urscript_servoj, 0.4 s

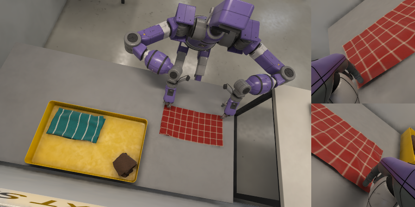R joints 121 58 -90 129 58 -79 73, 479 -167 827, -13 0 -99, 99 1 -13, 40, tips 15 9 124, 15 85 125, 6 43 74, -10 40 66. L joints 114 61 -82 128 58 -81 69, 480 181 827, -14 0 -99, -99 0 14, 40, tips 15 -9 124, 15 -85 126, 6 -43 74, -10 -40 66. Torso joints 289. Base. Camera 944 -300 1882, -37 5 -93, -17 98 12
servoj([2.1188, 1.0205, -1.5789, 2.2478, 1.0151, -1.3782, 1.2776]) # right
rq_move(148) # right
set_thumb([0.015, 0.009, 0.124]) # right
set_index([0.015, 0.085, 0.125]) # right
set_middle([0.006, 0.043, 0.074]) # right
set_ring([-0.010, 0.040, 0.066]) # right
servoj([1.9909, 1.0596, -1.4287, 2.2412, 1.0087, -1.4153, 1.2041]) # left
rq_move(148) # left
set_thumb([0.015, -0.009, 0.124]) # left
set_index([0.015, -0.085, 0.126]) # left
set_middle([0.006, -0.043, 0.074]) # left
set_ring([-0.010, -0.040, 0.066]) # left
set_torso([0.289])
set_base([0.000, 0.000, 0.0000])

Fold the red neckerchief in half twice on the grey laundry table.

servoj([2.1253, 1.0455, -1.5617, 2.3147, 1.0351, -1.4170, 1.3132]) # right
set_thumb([0.015, 0.008, 0.124]) # right
set_index([0.016, 0.085, 0.125]) # right
set_ring([-0.010, 0.041, 0.065]) # right
servoj([1.9936, 1.0916, -1.4118, 2.3131, 1.0243, -1.4460, 1.2323]) # left
rq_move(147) # left
set_index([0.015, -0.085, 0.125]) # left
set_middle([0.006, -0.044, 0.073]) # left
